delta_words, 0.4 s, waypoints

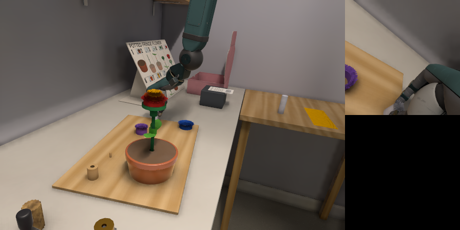R -39 301 772, 0 100 0, -85 0 52, 5, tips 15 31 124, 16 59 126, 6 44 69. Camera 1130, 3 37 93, 100 -7 0

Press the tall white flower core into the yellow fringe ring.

R right 3 up 109 near 106 tipaway 1 ccw 11 tipleft 1 close 5t501504499i501496499m500500500
